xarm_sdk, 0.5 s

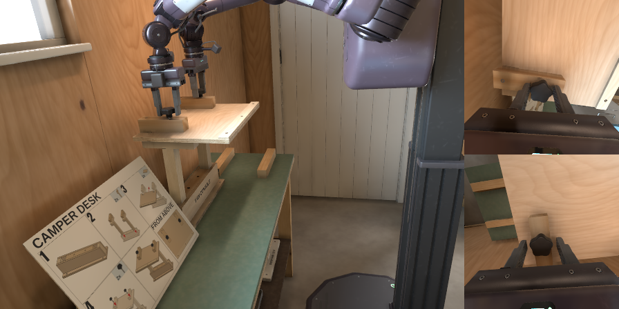R 625 -128 381, 0 0 -100, 5 100 0, 56. L 620 130 381, 0 0 -100, -100 -7 0, 44. Base. Camera 165 986 609, 29 -88 -37, -96 -27 -9
right.set_servo_cartesian([625.2, -128.4, 381.2, -180.0, 0.0, 177.4])
right.set_gripper_position(429)
left.set_servo_cartesian([619.6, 130.0, 381.4, -179.9, 0.1, -86.0])
left.set_gripper_position(342)
base.move(0.0, 0.0, 0.0)

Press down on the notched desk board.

right.set_servo_cartesian([626.3, -128.3, 393.6, -179.9, 0.0, 177.0])
right.set_gripper_position(431)
left.set_servo_cartesian([619.1, 129.9, 392.9, -180.0, 0.1, -86.5])
left.set_gripper_position(543)
base.move(-0.1, 0.1, 0.0)
